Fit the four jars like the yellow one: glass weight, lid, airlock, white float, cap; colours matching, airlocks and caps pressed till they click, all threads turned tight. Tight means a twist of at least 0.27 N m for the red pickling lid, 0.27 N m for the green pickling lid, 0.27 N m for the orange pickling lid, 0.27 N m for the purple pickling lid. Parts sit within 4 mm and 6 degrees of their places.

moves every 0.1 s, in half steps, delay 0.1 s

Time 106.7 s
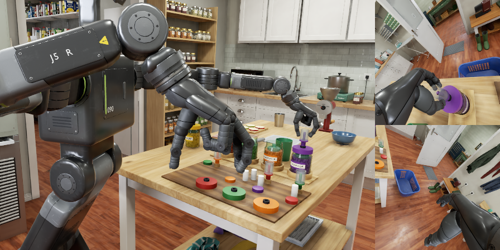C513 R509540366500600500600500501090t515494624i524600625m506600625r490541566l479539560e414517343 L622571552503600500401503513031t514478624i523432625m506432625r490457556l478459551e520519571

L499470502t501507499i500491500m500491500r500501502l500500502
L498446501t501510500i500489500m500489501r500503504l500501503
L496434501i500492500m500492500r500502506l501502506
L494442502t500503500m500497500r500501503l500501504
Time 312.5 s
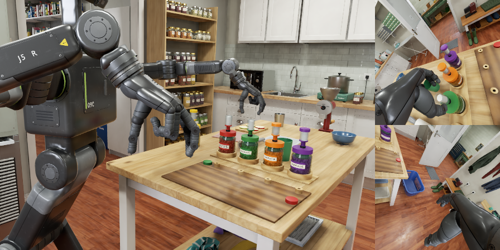C513 R488540384500600500600500500090t515494624i524600625m506600625r490541566l479539560e395519362 L572556587500600500402500522056t515489624i524418625m506418625r490460566l478461559e475513618

hold
B503492500
B508477500
B514462501
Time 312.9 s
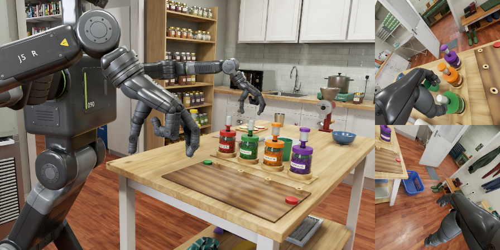C513 R489539384500600500600500500090t515494624i524600625m506600625r490541566l479539560e395519361 L573556587500600500402500522056t515489624i524418625m506418625r490460566l478461559e476513617

B518452501
B519449500
L503500495501500502500 B518452500
B514463500
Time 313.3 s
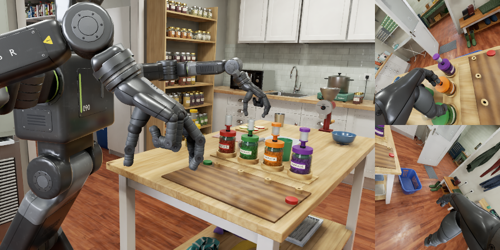C513 R490540364500600500600500500090t515494624i524600625m506600625r490541566l479539560e396519342 L574555567500600501402500522056t515489624i524418625m506418625r490460566l478461559e477513598

B508478501
hold
hold
hold
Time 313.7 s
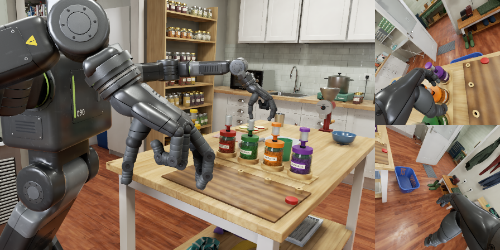C513 R492540352500600501600500501090t515494624i524600625m506600625r490541566l479539560e398519330 L576556555499600501402499522056t515489624i524418625m506418625r490460566l478461559e478514587

hold
hold
hold
hold
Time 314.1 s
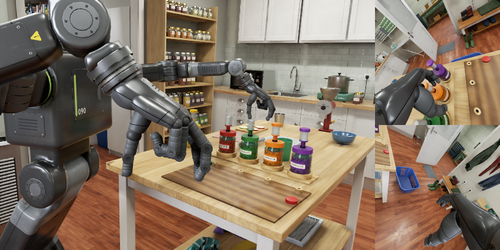C513 R492540354500600500600500501090t515494624i524600625m506600625r490541566l479539560e398519331 L575556557499600500402499521056t515489624i524418625m506418625r490460566l478461559e478513587

L499498502
hold
hold
L478518510500496500500
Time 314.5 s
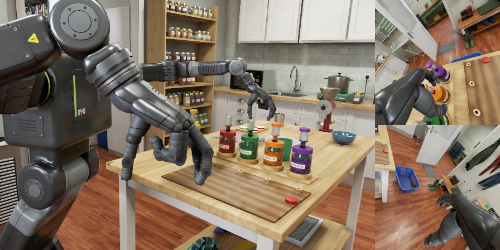C513 R492540354500600500600500501090t515494624i524600625m506600625r490541566l479539560e398519331 L575556557499600500402499522056t515489624i524418625m506418625r490460566l478461559e478513587

L456540520500490500500
L432562533500484500500
L420572540499480498500
L412578543499480498500
